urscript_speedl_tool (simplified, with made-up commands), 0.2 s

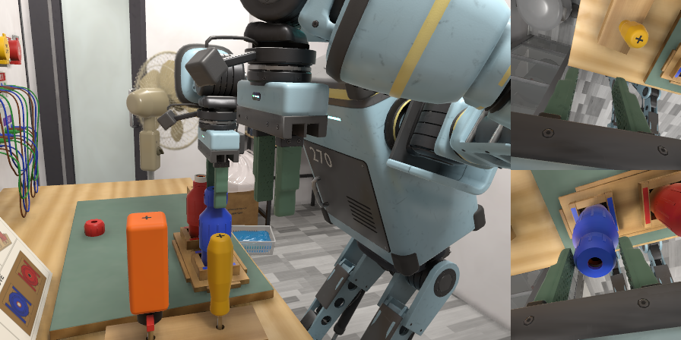R -60 212 621, 0 100 0, -33 0 94, 50. L 26 127 376, 1 100 0, -41 1 91, 39. Base. Camera 383, 1 25 97, 100 -5 0

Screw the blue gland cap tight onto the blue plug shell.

right: speedl(in_tool([0.001, 0.000, 0.002, -0.02, -0.01, -0.02]), a=5)
right: rq_move(139)
left: speedl(in_tool([0.000, 0.000, 0.000, 0.00, 0.00, 0.00]), a=5)
left: rq_move(165)
set_base([0.000, 0.000, 0.00])
